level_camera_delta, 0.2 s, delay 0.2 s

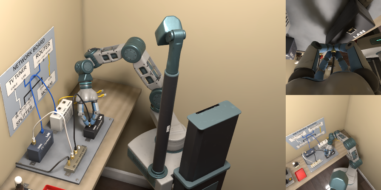R -169 1222 1365, 14 81 -56, 82 -41 -39, 14, tips 0 -16 157, 18 0 157, 0 17 157, -17 0 157. Base. Camera 1312, 4 61 79, 100 -7 0

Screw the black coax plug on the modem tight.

R504499499500589500486t500515492i477500487m500479487r522500487 B500500500
